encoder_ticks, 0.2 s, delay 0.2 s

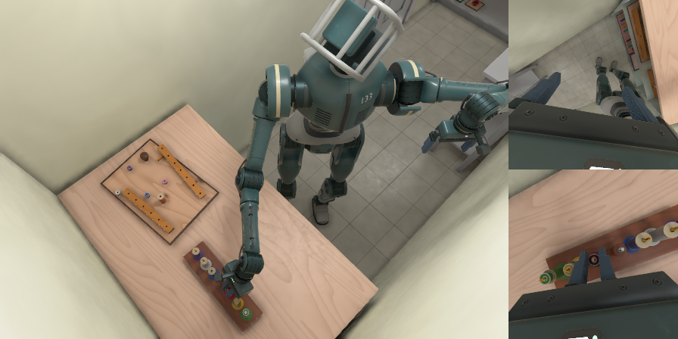R joints 45 17 -12 57 -5 -85 -120, 626 -406 102, 25 -43 -87, -87 -50 0, 19. L joints 127 68 -83 123 -54 115 -117, 289 279 455, 0 0 -100, 0 -100 0, 110. Torso joints 508. Base. Camera 828 -302 1421, -45 0 -89, 3 100 -1
2565,2237,1906,2692,1987,1078,682,19,3489,2826,1101,3443,1434,3360,722,110,508,0,0,2048

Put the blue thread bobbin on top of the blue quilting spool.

2562,2237,1906,2702,1987,1071,683,30,3490,2826,1101,3443,1434,3360,722,110,508,0,0,2048
